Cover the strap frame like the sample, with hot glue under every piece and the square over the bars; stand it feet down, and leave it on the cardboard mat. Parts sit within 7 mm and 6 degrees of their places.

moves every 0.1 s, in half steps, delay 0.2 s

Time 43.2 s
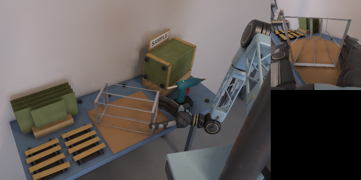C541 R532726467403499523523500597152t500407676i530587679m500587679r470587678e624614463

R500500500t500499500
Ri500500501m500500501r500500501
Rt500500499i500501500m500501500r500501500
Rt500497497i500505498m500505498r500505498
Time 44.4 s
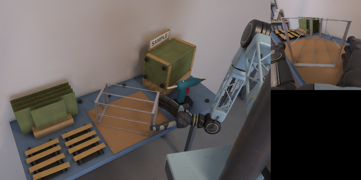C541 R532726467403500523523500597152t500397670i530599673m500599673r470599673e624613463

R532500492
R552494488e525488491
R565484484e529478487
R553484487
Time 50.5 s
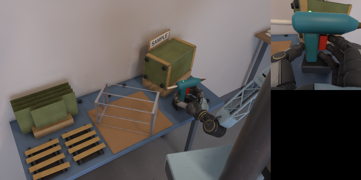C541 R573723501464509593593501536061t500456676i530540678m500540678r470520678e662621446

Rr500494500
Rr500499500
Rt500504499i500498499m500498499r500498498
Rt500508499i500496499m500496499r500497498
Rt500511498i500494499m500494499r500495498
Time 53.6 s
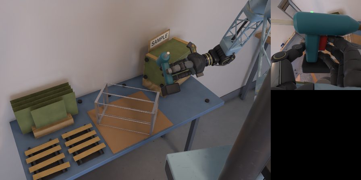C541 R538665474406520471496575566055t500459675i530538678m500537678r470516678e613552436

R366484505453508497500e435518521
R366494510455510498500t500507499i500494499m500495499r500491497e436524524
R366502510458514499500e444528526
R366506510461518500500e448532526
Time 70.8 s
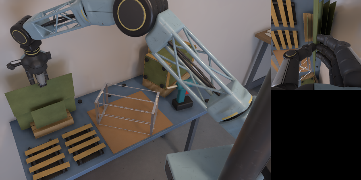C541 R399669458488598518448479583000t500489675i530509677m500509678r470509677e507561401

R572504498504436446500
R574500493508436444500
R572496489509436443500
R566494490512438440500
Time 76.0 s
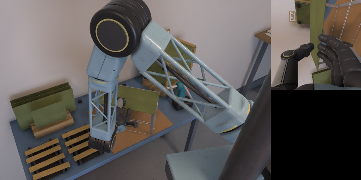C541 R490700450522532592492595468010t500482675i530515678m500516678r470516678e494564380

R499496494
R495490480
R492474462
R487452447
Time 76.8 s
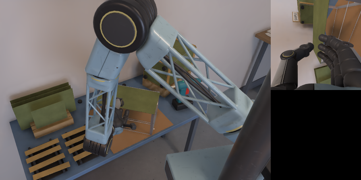C541 R488690439526531591488595471014t500480675i530518678m500518678r470518678e497557374

R519466489517566528500t500488500i500512500m500512500r500512500
R529458487511566530500t500488500i500512500m500512500r500512500
R538452487506566532500t500488500i500511500m500512500r500512500
R545444484498566534500t500487500i500511500m500512500r500512500
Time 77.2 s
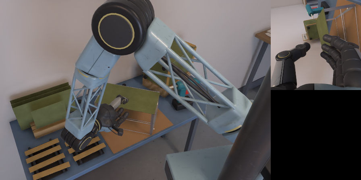C541 R491685437556528578464593493037t500469675i530530678m500529678r470529678e497559376

R553436481491562535500i500508500
R558432483488558536500
R562432483485554535500
R561434484482548537500
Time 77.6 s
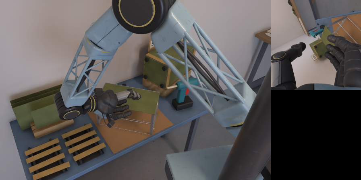C541 R500674432576545546444582514064t500456676i530542678m500543678r470543678e510547381

R561434485479544536500
R565434488475542538500
R567434492473540538500
R567434494472540541500
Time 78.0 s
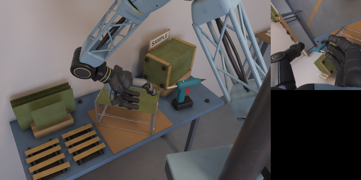C541 R514658427569571508429565527068t500453675i530544678m500544678r470544678e542526381

R569436497469538543500
R570440504468536545500
R567448512469536547500
R565456517469536549500
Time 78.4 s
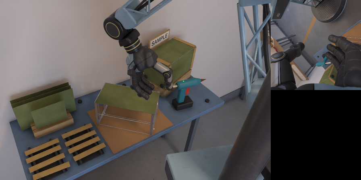C541 R528645425542587476420549535068t500453675i530544678m500544678r470544678e567516374

R561468527471538548500
R560478535472538550500
R557494542476540553500
R552510551481544555500e525512555
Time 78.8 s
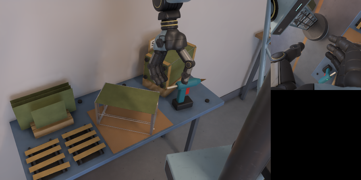C541 R540636429501587451417528549068t500453675i530544678m500544678r470544678e579514374

R548530557487548554500
R543548562493550552500
R542568564500552548500
R541584567507554545500
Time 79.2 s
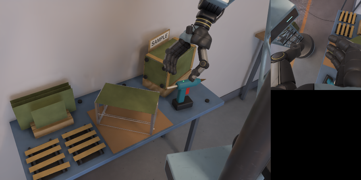C541 R548638438457573447428507569068t500453675i530544678m500544678r470544678e583516384

R540594563512554541500
R537598558514550535500
R536596550516548530500
R532592541515544524500
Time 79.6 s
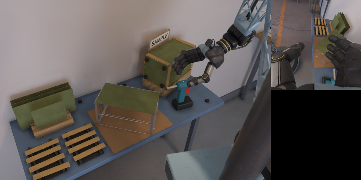C541 R557657455416550478465482592068t500453675i530544678m500545678r470544678e596529410

R529590535516540521500e557576586
R527586532515538519500e558582584
R526582528512538517500e561584576
R526576523512536517500e563590570
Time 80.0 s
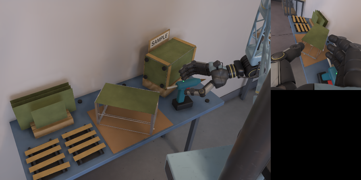C541 R563673464407535507495469595068t500453675i530544678m500545678r470544678e606540425

R524576520511534515500
R523574518509536516500
R524572515507536516500
R524570515506538517500
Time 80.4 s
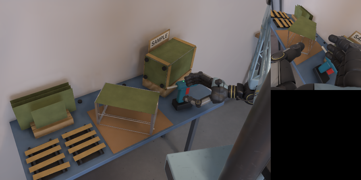C541 R569690471408522534524461589068t500453675i530544678m500545678r470544678e619560440

R523570516502540519500
R523568516498544521500
R524566513495548524500e559630524
R521564512488554527500
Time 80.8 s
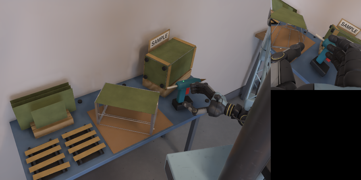C541 R575705475420509559552463577068t500453675i530544678m500545678r470544678e634584450

R516554515479556531500
R507536515471556533500
R500520509469546529500
R495508504481524517500
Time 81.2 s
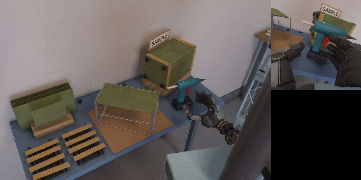C541 R581719480451503587586486549068t500453675i530544678m500545678r470544678e649613453

R496500502
hold
hold
hold
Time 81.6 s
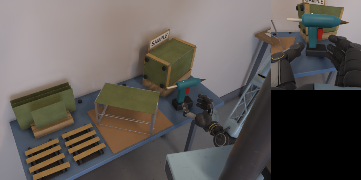C541 R581721481465508593594500535068t500453675i530544678m500545678r470544678e651615452

hold
R498500501
hold
R498500501
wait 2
R488502527500502500500
R476504555500504500500
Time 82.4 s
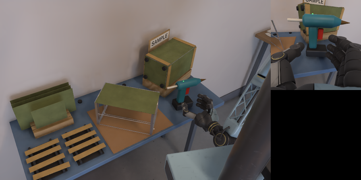C541 R580721481465508593594500535068t500453675i530544678m500545678r470544678e651615452

R471506568
R474506564
R480504553
R485504540
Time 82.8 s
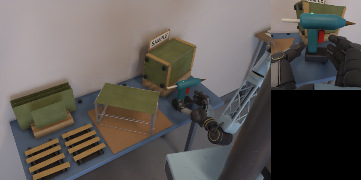C541 R576722492466508594594500534068t500453675i530544678m500545678r470544678e646614455

R492502526
R496500515
hold
hold
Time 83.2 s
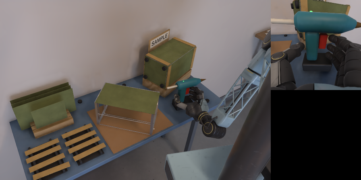C541 R573723500466508594594500534068t500453675i530544678m500545678r470544678e643613456

R500500500t500502500i500498500m500498500r500498500
Rt500505500i500495500m500495500r500495500
hold
Rt500505500i500495500m500495500r500495500
Rt500505500i500495500m500495500r500495500
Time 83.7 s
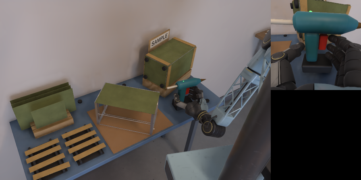C541 R573723501466508594594500534065t500454675i530543678m500543678r470543678e643613456

Rt500499500i500500501m500500501r500495500
Rt500499500i500501500m500501500r500495500
Rr500495500
Rr500495500
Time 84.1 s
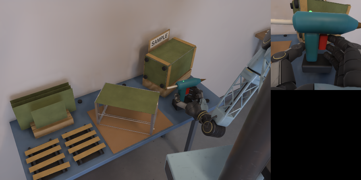C541 R573723501466508594594500534060t500457676i530540678m500540678r470536678e643613456

Rr500495500
Rr500495500
Rr500495500
Rr500495500
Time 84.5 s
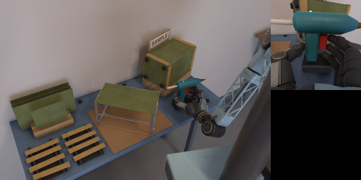C541 R573723501466508594594500534061t500456676i530541678m500541678r470531678e643613456

Rr500495500
Rr500495500
Rr500495500
Rr500495500
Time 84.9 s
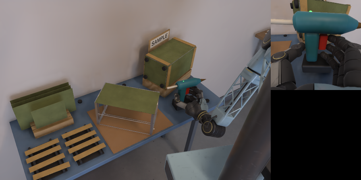C541 R573723501466508594594500534061t500456676i530541678m500541678r470526678e643613456

Rr500495500
Rr500495500
Rr500495500
Rr500495500
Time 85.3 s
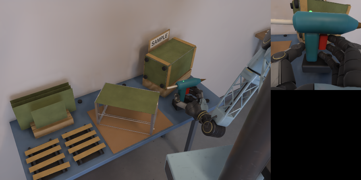C541 R573723501466508594594500534061t500456676i530541678m500541678r470520678e643613456

Rr500495500
Rt500503500i500499500m500499500r500499499
Rt500507499i500497499m500497499r500498498
Rt500510498i500495499m500495499r500496497
Rr500495498
Rt500509499i500495500m500495500r500494499
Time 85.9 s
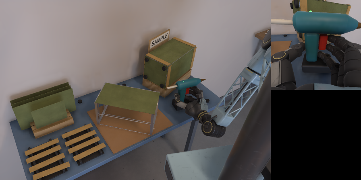C541 R573723501466508594594500534059t500458675i530540678m500540678r470516678e643613456

hold
Rt500509499i500495500
Rr500494498
hold
R500498500
R500484500
R499470498500496500500
R500462496502476504500
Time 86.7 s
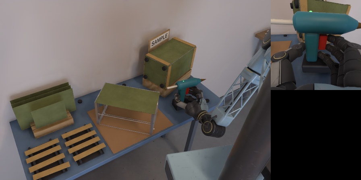C541 R573722501466509594594500534056t500459676i530539678m500538678r470515678e643612455

R504462489502454505500
R506462480502442505500
R502458466498438505500
R498452452493438503500
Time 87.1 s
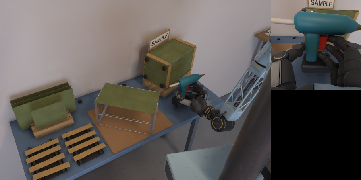C541 R573714498442506581581502558056t500459676i530539678m500538678r470515678e646599451

R496446443489438500500
R487438431484440498500
R479430424479442496500
R471422421472448495500
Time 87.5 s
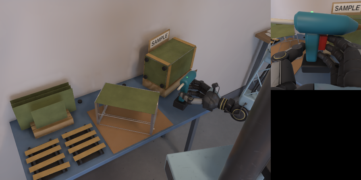C541 R571703486413510548549510587056t500459676i530539678m500538678r470515678e643581444

R461416423467452495500
R447412432461458496500
R433410440455466494500e405404460
R418410454453472493500
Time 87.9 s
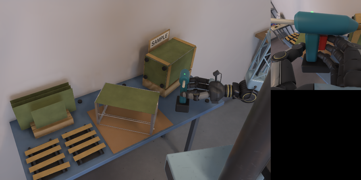C541 R562687469403521512518531593056t500459676i530539678m500538678r470515678e629559436

R406412468451480494500
R398422483449486494500
R390434490448492497500
R382446501449498499500
